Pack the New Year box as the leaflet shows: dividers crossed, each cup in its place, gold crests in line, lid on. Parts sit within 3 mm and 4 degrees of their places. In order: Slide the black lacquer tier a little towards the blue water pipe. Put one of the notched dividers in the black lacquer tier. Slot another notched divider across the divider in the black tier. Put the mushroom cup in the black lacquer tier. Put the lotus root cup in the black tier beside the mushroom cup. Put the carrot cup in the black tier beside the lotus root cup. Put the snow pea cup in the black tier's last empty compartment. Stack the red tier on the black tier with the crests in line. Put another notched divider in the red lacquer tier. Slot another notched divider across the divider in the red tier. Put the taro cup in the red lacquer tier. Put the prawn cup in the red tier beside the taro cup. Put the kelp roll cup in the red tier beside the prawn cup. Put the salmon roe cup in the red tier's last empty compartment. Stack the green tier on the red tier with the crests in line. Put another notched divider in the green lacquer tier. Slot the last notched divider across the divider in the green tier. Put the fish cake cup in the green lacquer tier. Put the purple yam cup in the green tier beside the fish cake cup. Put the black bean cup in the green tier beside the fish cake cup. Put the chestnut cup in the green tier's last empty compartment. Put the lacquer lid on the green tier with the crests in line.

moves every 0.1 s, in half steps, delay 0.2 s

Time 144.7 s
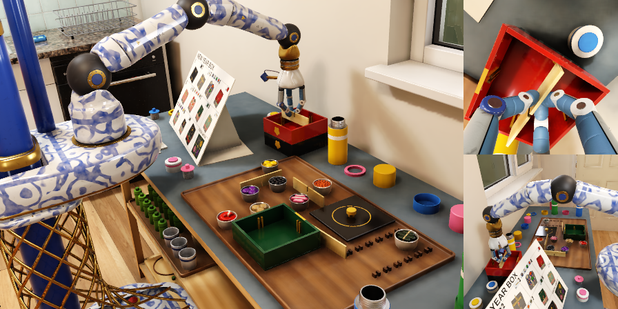C526 R536651637500600499583501556000t500490646i505504645m495504645e467559607

hold
R500510500
R500522500
R500528500
R500526500
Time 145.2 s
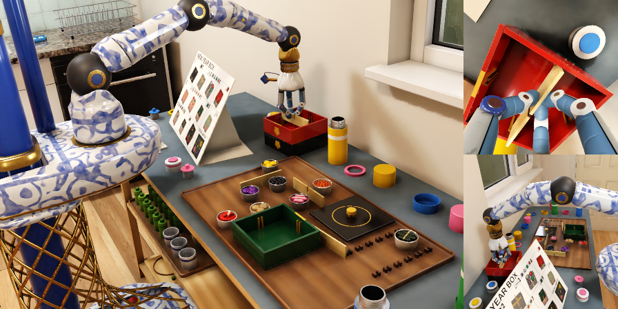C526 R536654637500600499583501556000t500490646i505504645m495504645e467560607

R500516500
hold
hold
Rt500520487i476485480m525485479
Rt500507496i491494494m509494494
Rt500499500i501500500m499500500
